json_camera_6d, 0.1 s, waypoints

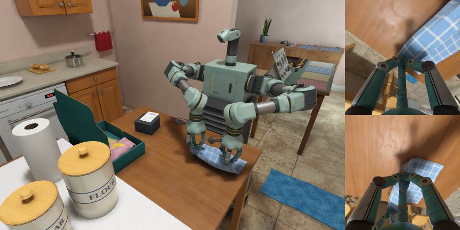R 106 147 971, 1 87 50, 79 -32 53, 1, tips 0 -8 146, 6 6 146, -9 5 146. L 245 199 879, 2 87 50, -58 -40 71, 0, tips 0 9 145, 5 2 146, -7 -6 146. Base. Camera 710, -1 -87 -50
{"right": {"position": [0.106, 0.147, 0.971], "rotation": [-0.619, -0.383, 0.686, 0.786, -0.316, 0.532], "gripper": 0.001, "thumb": [0.000, -0.008, 0.146], "index": [0.006, 0.006, 0.146], "middle": [-0.009, 0.005, 0.146]}, "left": {"position": [0.245, 0.199, 0.879], "rotation": [-0.816, 0.300, -0.494, -0.578, -0.400, 0.712], "gripper": 0.000, "thumb": [0.000, 0.009, 0.145], "index": [0.005, 0.002, 0.146], "middle": [-0.007, -0.006, 0.146]}, "base": [0.000, 0.000, 0.000]}

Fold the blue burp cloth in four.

{"right": {"position": [0.117, 0.155, 0.989], "rotation": [-0.611, -0.386, 0.691, 0.791, -0.311, 0.526], "gripper": 0.037, "thumb": [0.000, 0.022, 0.125], "index": [-0.026, -0.015, 0.114], "middle": [0.025, -0.014, 0.114]}, "left": {"position": [0.256, 0.207, 0.897], "rotation": [-0.815, 0.300, -0.496, -0.579, -0.398, 0.711], "gripper": 0.039, "thumb": [0.000, -0.017, 0.126], "index": [-0.029, 0.017, 0.112], "middle": [0.027, 0.016, 0.112]}, "base": [0.000, 0.000, 0.000]}
